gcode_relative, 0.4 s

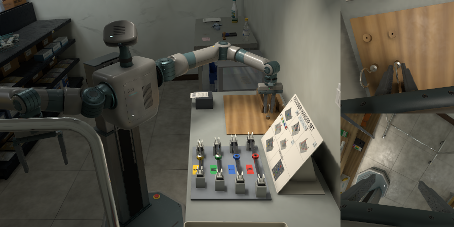R 221 -565 284, 0 0 -100, -54 -84 0, 128. L 484 636 60, 0 0 -100, -80 -60 0, 24. Base. Camera 1255 -946 974, -62 63 -47, 74 67 -8

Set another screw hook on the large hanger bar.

T2 G91 G1 X-0.1 Y0.5 Z-2.0
